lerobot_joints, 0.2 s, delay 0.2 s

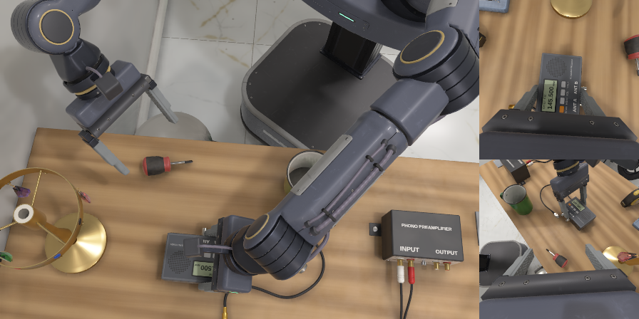R joints -8 69 -2 32 18 79 93, 679 -15 153, -1 58 -81, 100 2 1, 104. L joints 9 76 17 30 -15 61 -59, 746 169 31, 25 -37 -89, -82 -57 1, 80. Torso joints 492. Camera 803 275 815, -28 -22 -94, -64 77 1
{"right_j1.pos": -8.3, "right_j2.pos": 68.5, "right_j3.pos": -2.0, "right_j4.pos": 31.5, "right_j5.pos": 17.8, "right_j6.pos": 78.5, "right_j7.pos": 93.1, "right_grip.pos": 95, "left_j1.pos": 8.8, "left_j2.pos": 75.7, "left_j3.pos": 17.4, "left_j4.pos": 29.6, "left_j5.pos": -14.5, "left_j6.pos": 61.2, "left_j7.pos": -58.9, "left_grip.pos": 72, "t1.pos": 491.5}

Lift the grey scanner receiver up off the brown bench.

{"right_j1.pos": -8.3, "right_j2.pos": 68.5, "right_j3.pos": -2.0, "right_j4.pos": 31.7, "right_j5.pos": 17.8, "right_j6.pos": 78.4, "right_j7.pos": 93.0, "right_grip.pos": 95, "left_j1.pos": 8.6, "left_j2.pos": 74.4, "left_j3.pos": 17.4, "left_j4.pos": 30.2, "left_j5.pos": -14.4, "left_j6.pos": 61.8, "left_j7.pos": -58.5, "left_grip.pos": 63, "t1.pos": 491.7}
